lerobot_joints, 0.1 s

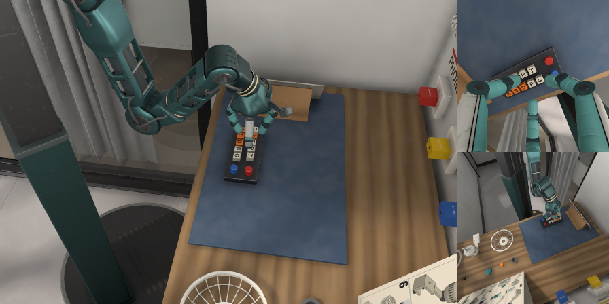R joints 50 7 134 27 -108 154, 324 -214 126, 0 0 -100, -99 12 0, 45, tips 0 -31 152, 27 15 152, -27 16 153. Torso joints 671. Base. Camera -122 -846 932, 34 57 -75, 85 -53 -1
{"j1.pos": 49.6, "j2.pos": 7.5, "j3.pos": 134.5, "j4.pos": 27.1, "j5.pos": -108.0, "j6.pos": 154.0, "grip.pos": 31, "thumb_x.pos": 0.0, "thumb_y.pos": -31.4, "thumb_z.pos": 152.3, "index_x.pos": 26.6, "index_y.pos": 15.3, "index_z.pos": 152.5, "middle_x.pos": -26.9, "middle_y.pos": 15.5, "middle_z.pos": 152.5, "t1.pos": 671.2, "forward.pos": 0.0, "left.pos": 0.0, "turn_left.pos": 0.0}

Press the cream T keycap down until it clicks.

{"j1.pos": 49.5, "j2.pos": 6.9, "j3.pos": 134.1, "j4.pos": 26.9, "j5.pos": -107.2, "j6.pos": 153.6, "grip.pos": 31, "thumb_x.pos": 0.0, "thumb_y.pos": -30.8, "thumb_z.pos": 152.2, "index_x.pos": 26.7, "index_y.pos": 15.3, "index_z.pos": 152.4, "middle_x.pos": -27.1, "middle_y.pos": 15.5, "middle_z.pos": 152.4, "t1.pos": 696.4, "forward.pos": 0.1, "left.pos": 0.0, "turn_left.pos": 0.0}
